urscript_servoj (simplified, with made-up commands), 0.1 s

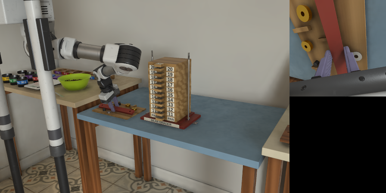R joints 75 85 -121 134 42 -66 -14, 616 -50 29, 37 -3 -93, -93 6 -37, 27. Torso joints 669. Base. Camera -507 -945 535, 81 50 -30, 52 -85 -4
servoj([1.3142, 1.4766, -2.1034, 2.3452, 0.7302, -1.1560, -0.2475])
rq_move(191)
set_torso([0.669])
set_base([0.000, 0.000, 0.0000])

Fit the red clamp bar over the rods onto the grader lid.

servoj([1.3155, 1.4852, -2.0919, 2.3530, 0.7442, -1.1605, -0.2483])
rq_move(254)
set_base([0.000, 0.000, -0.0001])
